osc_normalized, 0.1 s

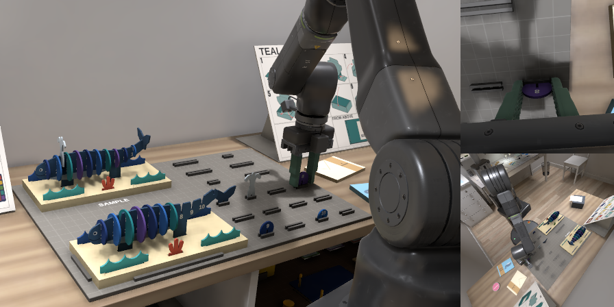R 499 -350 28, 0 0 -100, -15 -99 0, 37. Base. Camera -161 562 487, 65 -67 -35, -69 -72 9

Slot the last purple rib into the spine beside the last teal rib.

[0.005, 0.003, 0.079, 0.003, 0.001, 0.042, 0.44, 0.000, 0.000, 0.000]
